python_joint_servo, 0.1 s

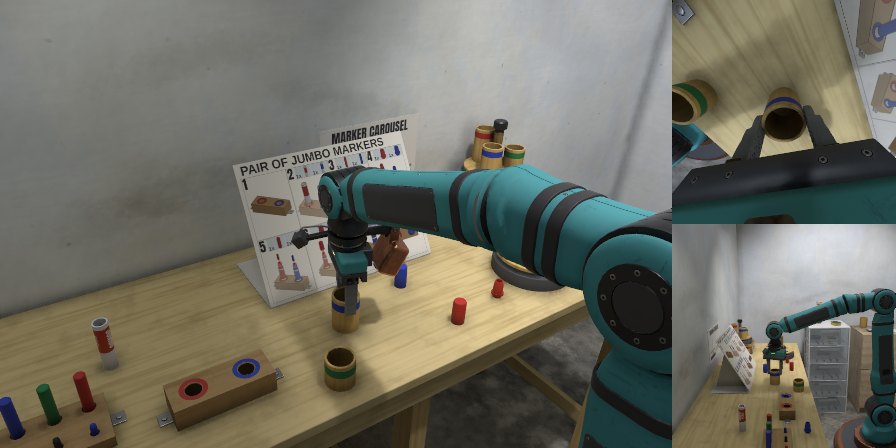R joints 4 -1 111 0 70 106, 629 -42 868, 0 0 -100, 94 -35 0, 53. Camera -35 424 1483, 73 -48 -49, -55 -83 0
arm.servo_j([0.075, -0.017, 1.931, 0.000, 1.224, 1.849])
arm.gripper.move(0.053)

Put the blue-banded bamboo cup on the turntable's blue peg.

arm.servo_j([0.121, -0.033, 1.900, 0.000, 1.270, 1.803])
arm.gripper.move(0.043)
